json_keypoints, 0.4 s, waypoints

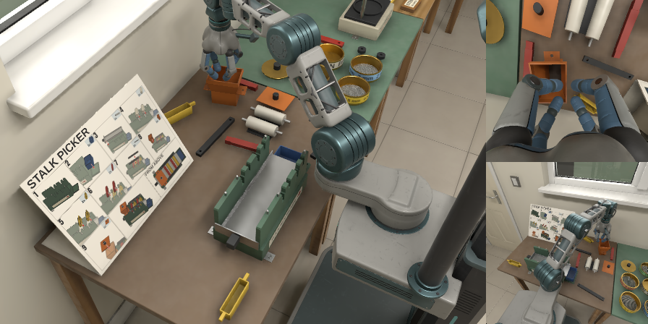R 667 -183 146, 0 0 -100, 49 87 0, 28, tips 0 -23 157, 23 0 157, 0 23 157, -24 0 157. Camera 43 846 1115, 31 -58 -75, -88 -47 0
{"arm": {"points": [667.1, -182.3, 265.6, 655.2, -203.4, 145.7, 678.4, -161.9, 145.6], "thumb": [0.0, -23.4, 157.1], "index": [23.1, 0.0, 157.3], "middle": [0.0, 23.1, 157.5], "ring": [-23.5, 0.0, 157.4]}}

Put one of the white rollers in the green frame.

{"arm": {"points": [668.0, -183.5, 223.7, 656.1, -204.7, 103.7, 679.4, -163.0, 103.6], "thumb": [0.0, -23.6, 157.2], "index": [23.4, 0.0, 156.9], "middle": [0.0, 23.9, 156.8], "ring": [-23.5, 0.0, 157.1]}}
